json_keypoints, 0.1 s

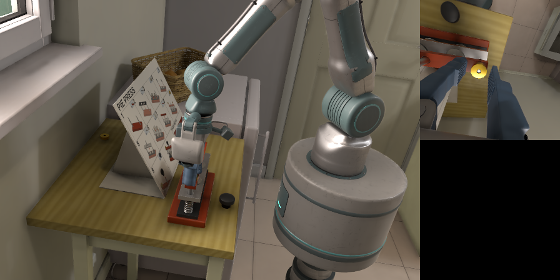R 430 241 147, 2 10 -100, 9 99 10, 46. Base. Camera 348 1070 710, 5 -88 -47, -99 -11 11
{"arm": {"points": [427.8, 229.6, 266.7, 427.0, 208.9, 144.0, 433.0, 273.8, 150.5]}, "base": [0.0, 0.0, 0.000]}

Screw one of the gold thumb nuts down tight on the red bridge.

{"arm": {"points": [422.7, 228.5, 266.4, 432.7, 210.3, 143.7, 403.9, 268.8, 150.2]}, "base": [0.1, 0.0, 0.000]}
